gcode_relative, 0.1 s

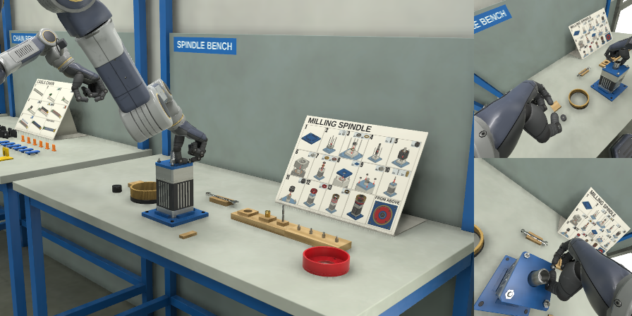R 541 -33 1007, -1 0 -100, 99 -16 -1, 6, tips 16 32 105, 19 59 107, 7 45 64, -11 43 56, -22 42 51. L 462 352 1152, -8 -33 -94, -97 25 -1, 8, tips 18 -30 106, 18 -64 108, 6 -44 74, -10 -40 66, -21 -39 59. Base. Camera -478 -1222 1382, 70 68 -22, 70 -71 1

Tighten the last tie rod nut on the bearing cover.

T1 G91 G1 X0.0 Y0.0 Z0.0 A0.0 B0.0 C0.0 S10.4
T1 M100 (thumb) 0.9 -0.6 1.0
T1 M100 (index) -0.1 0.9 -0.3
T1 M100 (middle) 0.0 0.3 1.4
T1 M100 (ring) 0.0 -0.3 1.7
T1 M100 (little) 0.0 -0.1 1.2
T2 G91 G1 X0.0 Y0.0 Z0.0 A0.0 B0.0 C0.0 S8.6
